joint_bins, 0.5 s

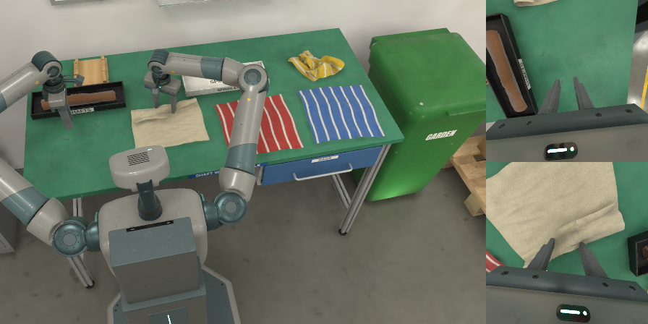R joints 120 26 -105 96 -70 84 -83, 621 -104 889, 12 0 -99, 51 86 6, 60. L joints 129 44 -100 103 -59 100 -30, 527 243 980, 0 0 -100, -100 0 0, 32. Torso joints 444. Base. Camera -653 -50 2195, 58 -18 -80, -23 -97 5

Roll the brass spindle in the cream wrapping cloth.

129 132 128 142 124 124 137 120 128 128 128 128 128 128 128 64 128 128 128 128
